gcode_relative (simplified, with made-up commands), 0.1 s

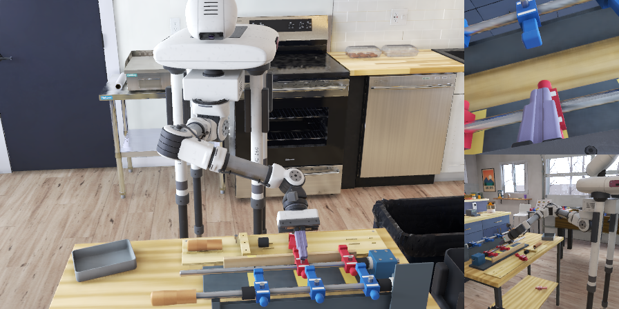R 772 336 913, 81 17 -57, 19 -98 -3, 0. Base. Camera 1898 308 1670, -91 -13 -39, -13 99 -2

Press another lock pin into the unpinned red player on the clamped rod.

G91 G1 X-0.2 Y-0.1 Z7.0
